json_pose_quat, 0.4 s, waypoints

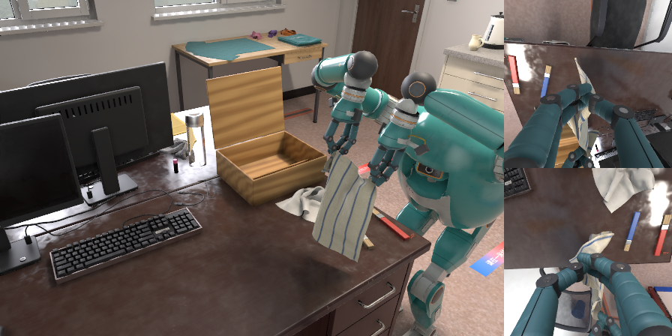R 549 -49 317, 24 -1 -97, -96 14 -24, 0, tips 0 -3 143, 12 -7 142, -12 5 147. L 553 99 309, 26 -9 -96, 97 3 25, 0, tips 0 -3 143, 12 -3 147, -12 -4 147. Base. Camera 1256 599 810, -48 -72 -51, -83 55 1
{"right": {"position": [0.549, -0.049, 0.317], "rotation": [0.090, -0.650, 0.750, -0.083], "gripper": 0.000, "thumb": [0.000, -0.003, 0.143], "index": [0.012, -0.007, 0.142], "middle": [-0.012, 0.005, 0.147]}, "left": {"position": [0.553, 0.099, 0.309], "rotation": [0.122, 0.695, 0.706, 0.060], "gripper": 0.000, "thumb": [0.000, -0.003, 0.143], "index": [0.012, -0.003, 0.147], "middle": [-0.012, -0.004, 0.147]}, "base": [0.000, 0.000, 0.000]}

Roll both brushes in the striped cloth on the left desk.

{"right": {"position": [0.549, -0.048, 0.313], "rotation": [0.085, -0.705, 0.698, -0.089], "thumb": [0.000, 0.019, 0.128], "index": [0.012, -0.019, 0.134], "middle": [-0.012, -0.018, 0.134]}, "left": {"position": [0.549, 0.100, 0.316], "rotation": [0.091, 0.699, 0.703, 0.090], "thumb": [0.000, -0.026, 0.126], "index": [0.012, 0.019, 0.134], "middle": [-0.012, 0.018, 0.133]}}
